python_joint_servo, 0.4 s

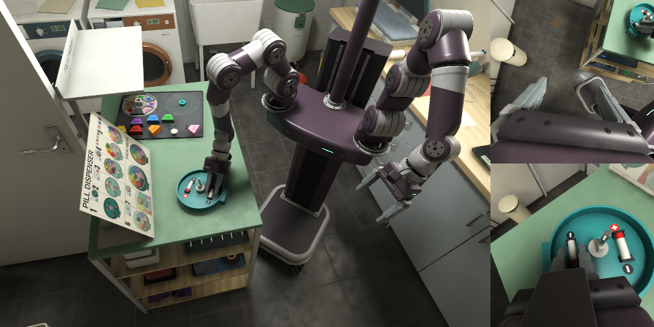R joints 27 29 61 96 -40 -51 -6, 427 -251 32, 69 21 -70, 29 -96 0, 26. L joints 32 1 -2 135 37 43 82, 350 259 308, 33 -28 -90, -64 -77 1, 94. Torso joints 795. Base. Camera 912 165 1009, -54 -30 -79, -54 84 4
right.servo_j([0.468, 0.503, 1.073, 1.679, -0.694, -0.883, -0.102])
right.gripper.move(0.026)
left.servo_j([0.556, 0.023, -0.028, 2.358, 0.650, 0.757, 1.424])
left.gripper.move(0.094)
torso.move(0.795)
base.move(0.000, 0.000, 0.000)

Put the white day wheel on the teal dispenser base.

right.servo_j([0.475, 0.408, 1.046, 1.766, -0.720, -0.856, -0.073])
left.servo_j([0.557, 0.023, -0.028, 2.359, 0.650, 0.757, 1.423])
